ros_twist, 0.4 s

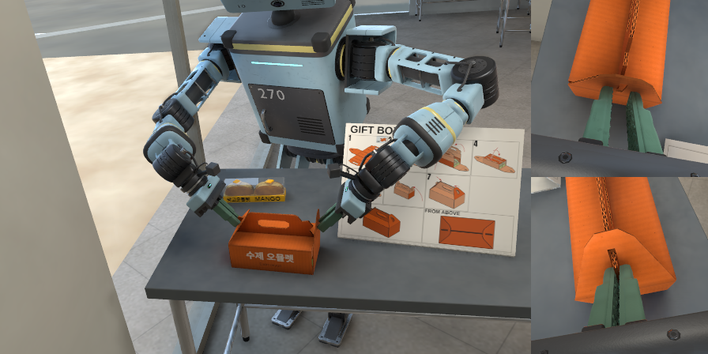R 564 84 105, -19 65 -74, 96 27 0, 3. L 501 296 112, 18 -64 -75, -96 -27 1, 16. Base. Camera 1326 672 732, -74 -47 -47, -50 86 -9

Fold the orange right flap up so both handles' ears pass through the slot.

right_twist: {linear: {x: -0.002, y: 0.000, z: -0.001}, angular: {x: 0.00, y: 0.00, z: 0.00}}
right_gripper: {position: 0.000}
left_twist: {linear: {x: 0.009, y: -0.028, z: -0.003}, angular: {x: 0.00, y: 0.00, z: 0.00}}
left_gripper: {position: 0.016}
cmd_vel: {linear: {x: 0.000, y: 0.000}, angular: {z: 0.000}}
